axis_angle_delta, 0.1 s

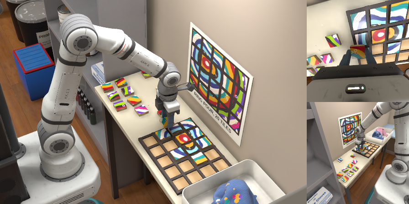R 469 -68 866, 0 1 -100, -13 -99 -1, 43. Camera -172 -1079 2057, 37 64 -68, 87 -50 0

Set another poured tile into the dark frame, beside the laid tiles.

position: -0.7 -4.3 0.0; rotation: -0.03 0.00 -1.00 19.6; gripper: 3.5
